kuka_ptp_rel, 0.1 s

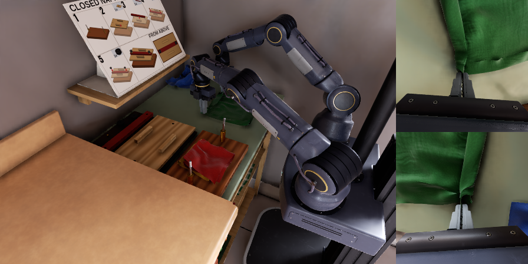R joints -7 54 -37 64 5 66 -123, 580 -347 26, -8 -7 -99, 96 28 -9, 2. L joints -29 82 10 28 -25 86 -69, 584 -122 26, -8 0 -100, -96 28 8, 2. Torso joints 438. Base. Camera 161 797 680, 35 -71 -61, -89 -45 1

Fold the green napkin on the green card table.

R: PTP_REL {A1 -0.52, A2 -0.50, A3 -0.31, A4 0.81, A5 -0.29, A6 -0.64, A7 0.23}
R: GRIP(0.8)
L: PTP_REL {A1 -0.13, A2 -0.33, A3 0.02, A4 0.40, A5 0.04, A6 -0.02, A7 0.20}
L: GRIP(1.2)
